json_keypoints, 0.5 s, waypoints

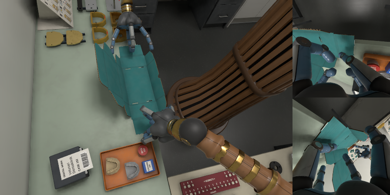R 610 -183 899, -1 82 -57, -1 57 82, 33, tips 0 -32 179, 107 0 180, 0 20 179, -107 0 181. L 590 228 896, 21 -38 -90, -61 67 -43, 15, tips 0 0 179, 35 0 132, 0 -34 132, -34 0 132. Base. Camera 744 397 1624, -19 -37 -91, -97 20 12
{"right": {"points": [611.3, -282.1, 967.2, 609.8, -198.4, 877.2, 609.3, -168.4, 920.7], "thumb": [0.0, -32.4, 179.0], "index": [106.7, 0.1, 180.5], "middle": [-0.4, 20.2, 179.5], "ring": [-106.5, -0.1, 180.6]}, "left": {"points": [564.2, 273.9, 1003.6, 579.0, 239.8, 888.2, 600.2, 216.5, 903.1], "thumb": [0.0, 0.1, 179.1], "index": [34.6, -0.3, 131.9], "middle": [0.1, -34.3, 131.9], "ring": [-33.8, -0.1, 132.2]}, "base": [0.0, 0.0, 0.000]}

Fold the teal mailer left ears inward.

{"right": {"points": [610.5, -224.2, 957.4, 609.2, -140.8, 867.2, 608.7, -110.7, 910.5], "thumb": [0.0, -32.3, 179.0], "index": [126.0, 0.1, 170.5], "middle": [-0.4, 19.9, 179.8], "ring": [-128.1, -0.1, 169.7]}, "left": {"points": [564.3, 274.0, 1003.5, 579.0, 240.1, 888.0, 600.4, 216.5, 903.0], "index": [34.6, -0.4, 131.8], "middle": [0.1, -34.4, 131.8], "ring": [-33.9, -0.1, 132.1]}}
